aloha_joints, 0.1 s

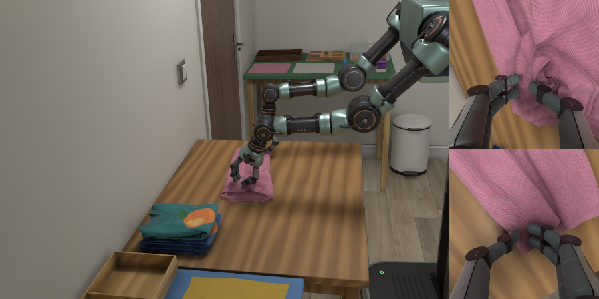R joints 38 -7 49 0 -81 37, 629 -145 22, 11 10 -99, 84 -54 3, 12, tips 0 -15 146, 12 13 146, -12 14 147. L joints 38 -5 49 6 -62 -23, 699 148 37, 41 -18 -90, -82 36 -44, 12, tips 0 15 145, 12 -14 147, -12 -14 147. Torso joints 783. Base. Camera 488 1775 861, 15 -91 -39, -99 -13 -7
[0.656, -0.086, 0.853, 0.111, -1.080, -0.406, 0.10, 0.000, 0.015, 0.145, 0.012, -0.014, 0.147, -0.012, -0.014, 0.147, 0.659, -0.124, 0.862, -0.002, -1.407, 0.638, 0.09, 0.000, -0.015, 0.146, 0.012, 0.013, 0.146, -0.012, 0.014, 0.147, 0.783, 0.000, 0.000, 0.000]

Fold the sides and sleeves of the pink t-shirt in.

[0.665, -0.084, 0.842, 0.126, -1.112, -0.328, 0.10, 0.000, 0.016, 0.146, 0.012, -0.014, 0.147, -0.012, -0.014, 0.147, 0.644, -0.118, 0.883, 0.001, -1.417, 0.633, 0.11, 0.000, -0.017, 0.146, 0.012, 0.014, 0.146, -0.012, 0.014, 0.148, 0.783, 0.000, 0.000, 0.000]
